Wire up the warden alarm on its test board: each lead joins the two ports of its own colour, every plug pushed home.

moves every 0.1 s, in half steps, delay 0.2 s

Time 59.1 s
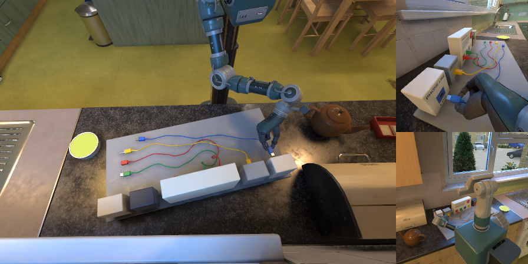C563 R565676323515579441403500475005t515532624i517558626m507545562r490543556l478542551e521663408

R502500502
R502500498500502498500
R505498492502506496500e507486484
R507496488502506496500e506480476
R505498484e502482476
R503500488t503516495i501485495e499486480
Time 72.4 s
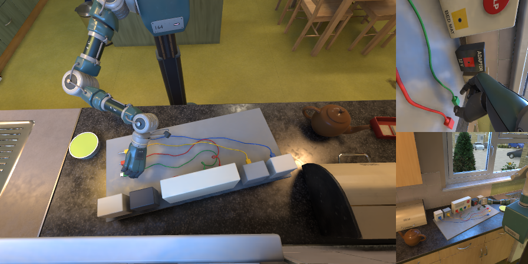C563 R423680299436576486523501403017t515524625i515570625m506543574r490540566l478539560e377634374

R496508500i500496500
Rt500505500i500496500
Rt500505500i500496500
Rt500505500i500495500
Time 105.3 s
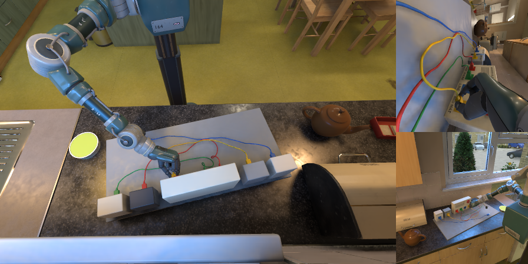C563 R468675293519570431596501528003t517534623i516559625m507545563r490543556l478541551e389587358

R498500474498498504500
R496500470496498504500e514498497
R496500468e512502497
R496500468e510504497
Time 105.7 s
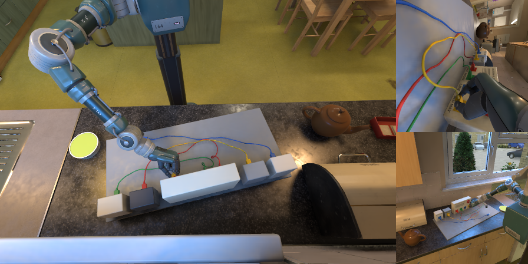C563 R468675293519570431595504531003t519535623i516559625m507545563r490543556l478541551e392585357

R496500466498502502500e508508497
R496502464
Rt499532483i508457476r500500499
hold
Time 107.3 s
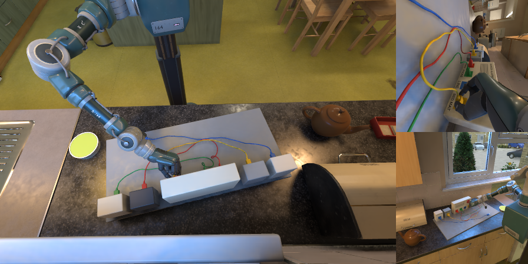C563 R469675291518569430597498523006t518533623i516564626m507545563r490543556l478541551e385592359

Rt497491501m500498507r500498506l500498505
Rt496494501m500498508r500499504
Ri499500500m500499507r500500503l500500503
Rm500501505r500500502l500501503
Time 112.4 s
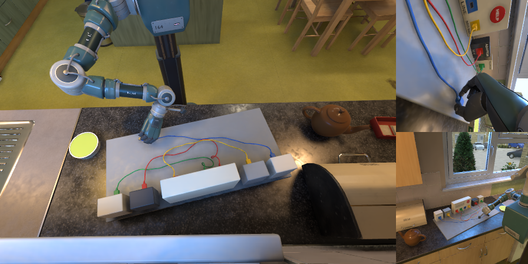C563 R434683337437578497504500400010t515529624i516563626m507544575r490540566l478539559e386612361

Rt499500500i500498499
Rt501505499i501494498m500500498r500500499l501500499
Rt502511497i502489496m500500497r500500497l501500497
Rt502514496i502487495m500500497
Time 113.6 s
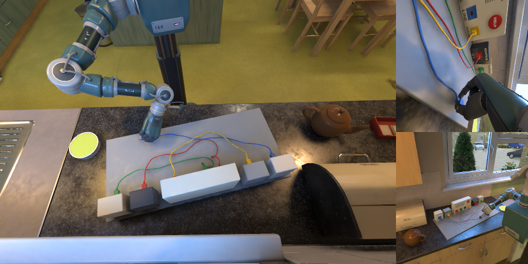C563 R435680337438578490516500401005t515531624i516558625m507544568r490540559l479539554e384609361

R558458474498448498500m500500497e492458499
R562468472500450498500r499501499l500501499e496466500
R562476470500450500500e496472500
R564482468500448500500e498476500
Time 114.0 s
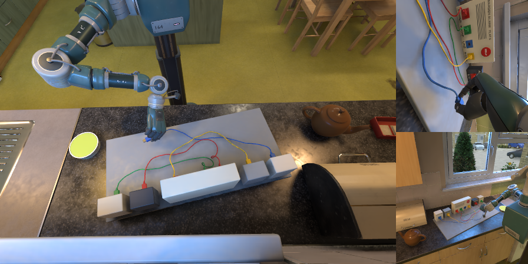C563 R444671332446577468552500414005t515531624i516558625m507544565r490541558l479540552e381601361

R564486466500448498500m500501499r500501499l500501499e494480502
R564490466500448498500e500482500
R563494464498448498500e502484498
R563498462500448498500e504486496
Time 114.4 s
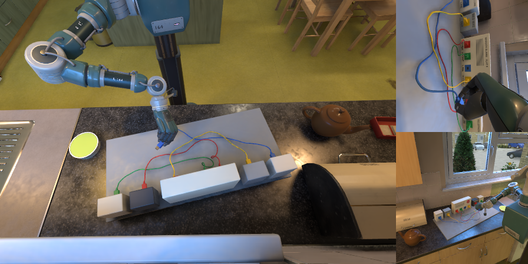C563 R458667324461577450580501440005t515531624i516558625m507545563r490541557l478541551e381595361

R563500460500448498500e514484495
R561502460500450498500e523478491
R553504463500450498500e531476490
R544502465500450498500
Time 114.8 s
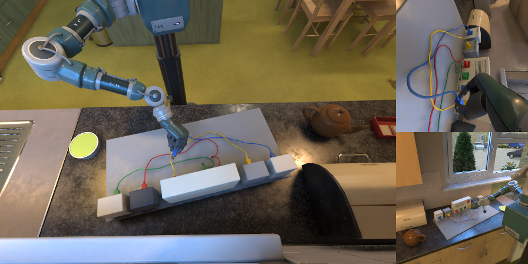C563 R473666315483577439597501474006t515531624i516558625m507545563r490542556l478542551e383591360

R532504472500454498500
R524500476500462498500
R517500485502474498500
R511500491500484498500
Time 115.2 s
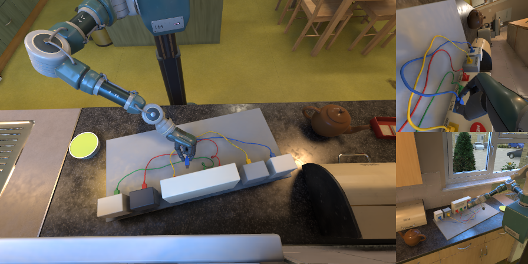C563 R483667306506577437599501510006t515531624i516558625m507545563r490542556l478542551e391584358

R506500498500492500500
hold
hold
hold
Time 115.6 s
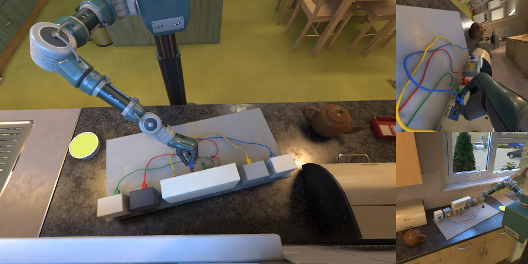C563 R486668304515578439597500524006t515531624i516558625m507545563r490542556l478542551e397579357

hold
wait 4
R498508502
R494516502
R490524497
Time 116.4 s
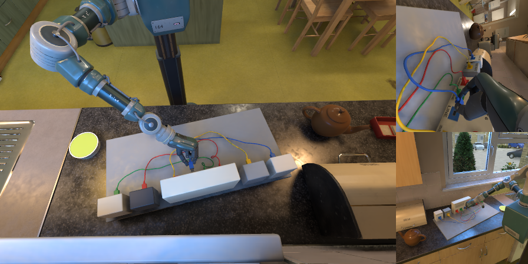C563 R486668304515578439597500524006t515531624i516558625m507545563r490542556l478542551e398579357

R490526493
R493522487
R499512484500500498500
R503506486
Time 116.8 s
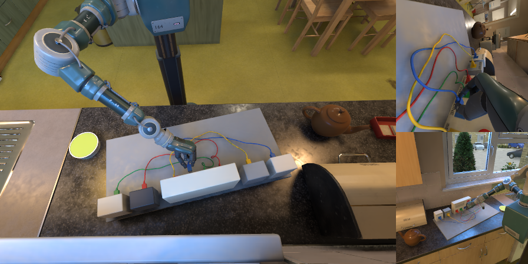C563 R483673302515578439597500524006t515531624i516558625m507545563r490542556l478542551e397583356

R503502492
hold
hold
hold
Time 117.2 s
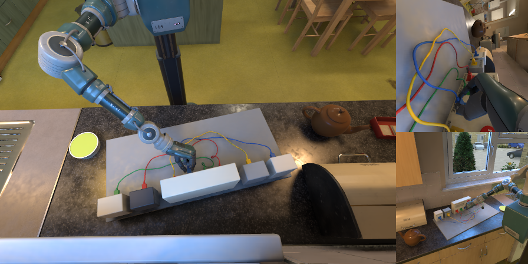C563 R483675299516578439597499524006t515531624i516558625m507545563r490542556l478542551e398585356

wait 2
R502500500500502502500
R502500496
R502498494
R502498494498500500500
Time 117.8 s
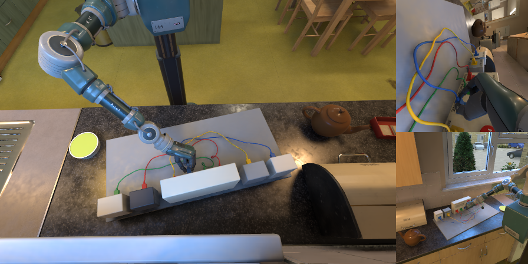C563 R483675299515578439597500524006t515531624i516558625m507545563r490542556l478542551e399585356

R504498494
R502500496
R502498494
R503498492500498502500
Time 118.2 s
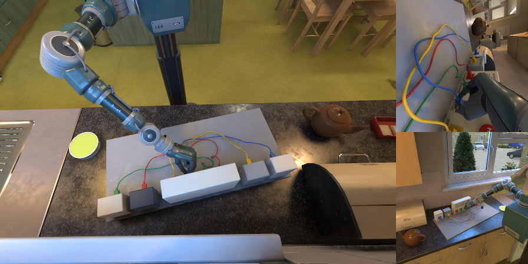C563 R484675297515578439597500524006t515531624i516558625m507545563r490542556l478542551e400585356

R503498492
hold
hold
hold
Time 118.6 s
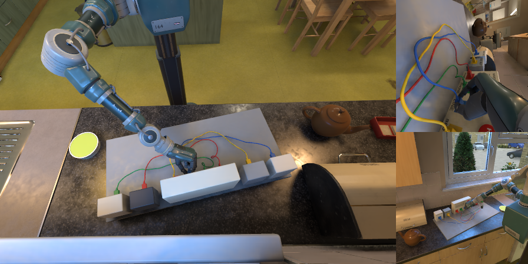C563 R484675297515578439597501525006t517531624i516558625m507545563r490542556l478542551e402583355

hold
R499500492498498502500t501522492i504479491m499499501r500501500l501499501
R497500488498496504500t502532486i506470485
R497498484498496506500i506470484
R497498480498496504500t502532486i506469484
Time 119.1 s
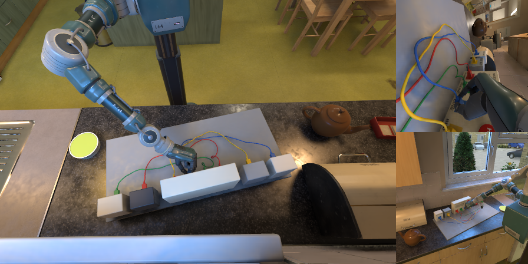C563 R484675296515578439597501525005t517531624i516558625m507545563r490542556l478542551e403583355

R497498478498496504500i506468483m500500499l500501499
R496498474498498506500
R496498468496498506500
R496498466496498504500
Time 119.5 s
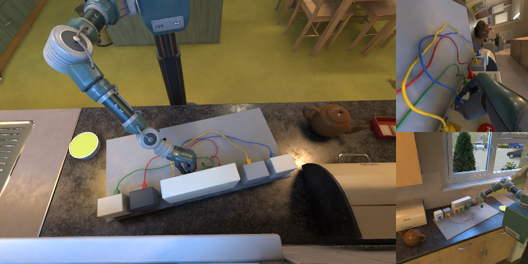C563 R484675295516578440595503530004t517533624i517558625m506545563r490543556l478541551e407581355

R496500468496500504500
R494502474
hold
hold
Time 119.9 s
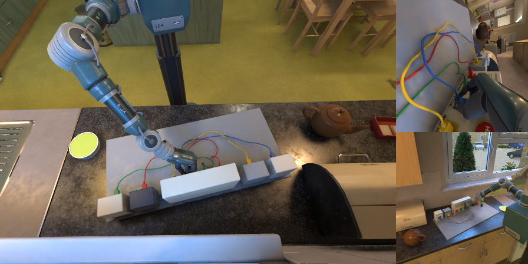C563 R484674293516578440594506533003t520534623i517559626m506545563r490543556l478542551e411580355

R497502488498508496500
R500502500499514492500
R501502508499514492500
R501502512500512494500t500523491i504473488
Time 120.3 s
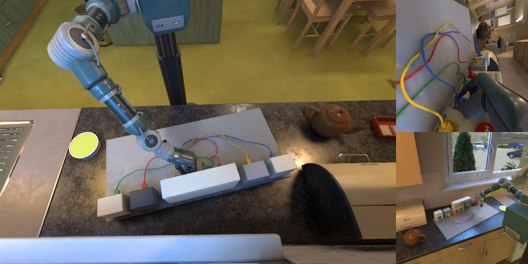C563 R484674293516578440595505531003t520535623i517559626m506545563r490543556l478542551e410580355

R501500514500506496500t501508498i501491497
Rt502500500i500501500
Rt502499500i500501500
R501500508i500501500
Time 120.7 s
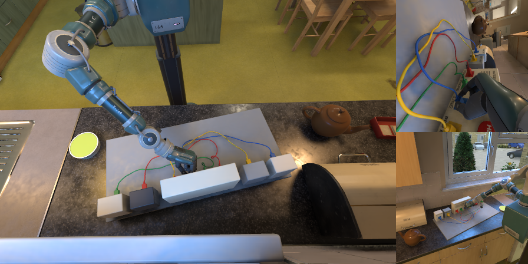C563 R484675294515578439597500524004t516533624i516560626m506545563r490543556l478542551e403584355

Rt502499499i500502499
Rt501495499i500507499m500500502r500499501l500499501
Rt499491500i499508500r500498504
Rt497492501i499506500m500499507r500499504l501498505
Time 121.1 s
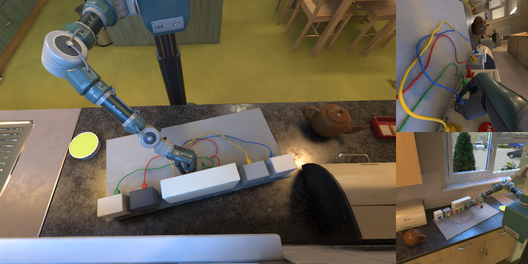C563 R484675295515578439597500524007t518531624i516562626m506545563r490543556l478542551e402584355

Rt497497501m500500506r500499507l500499503
Rm500500504l501499506
Rt499502500m500500502r500499505
Rm500500502r500500502l501499504
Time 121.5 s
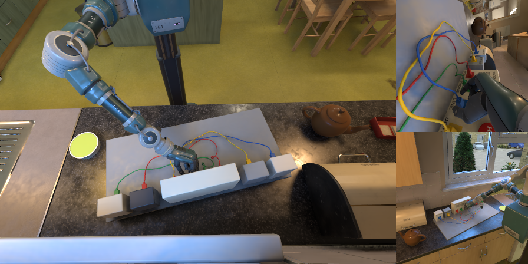C563 R484675295515578439597500524019t516523624i515570625m506544569r490541562l478540555e402584355

R500496506m500500502r500500501
R499490514m500500502r500500501
R494480528m500500502
R491472547m500500502
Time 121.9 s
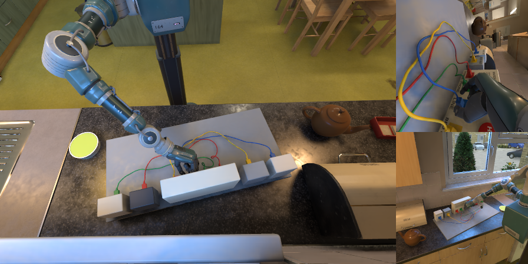C563 R484675295515578439597500524017t515524624i515570625m506544571r490540565l479539559e402584355

R486466563m500500502
R483464577
R482466585
R482470587
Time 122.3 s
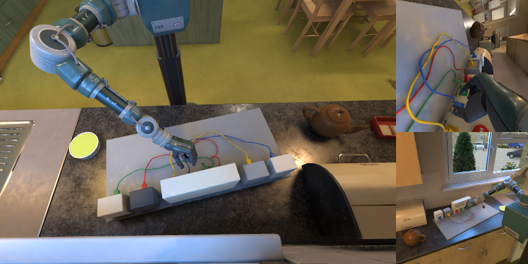C563 R482669304515578439597500524017t515524624i515570625m506543573r490540566l479539559e394581357

R482472587e448492523
R482472587e454490523
R483474579
R486478565
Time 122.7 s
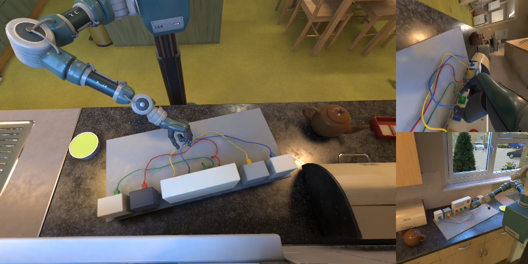C563 R477663322515577438597500524017t515524624i515570625m506543574r490540566l479539559e380579362

R491484547
R496490530
R499494516
R501498508
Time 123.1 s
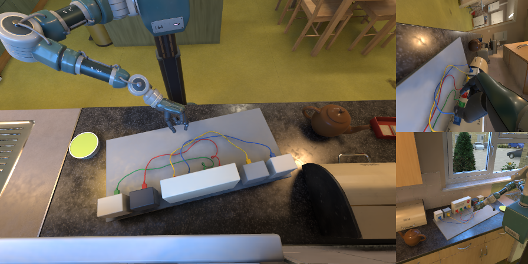C563 R474658336515577438597500524017t515524624i515570625m506543574r490540566l479539559e373578366

hold
hold
hold
hold
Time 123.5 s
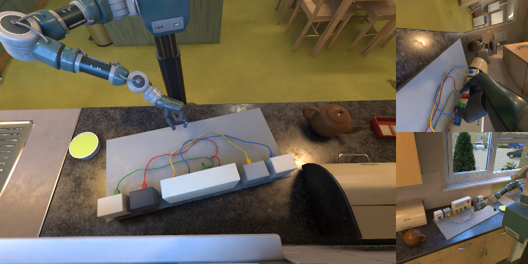C563 R474657338515578439597500524017t515524624i515570625m506543574r490540566l479539559e372578367

hold
hold
hold
hold
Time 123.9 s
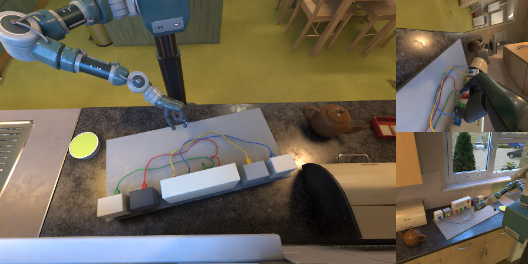C563 R474657337515578439597500524017t515524624i515570625m506543574r490540566l479539559e372578367

hold
hold
hold
hold
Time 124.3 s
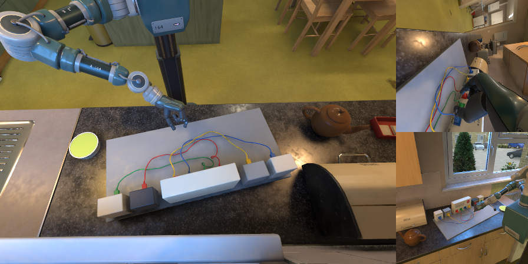C563 R474657337515578439597500524017t515524624i515570625m506543574r490540566l479539559e372578367

done
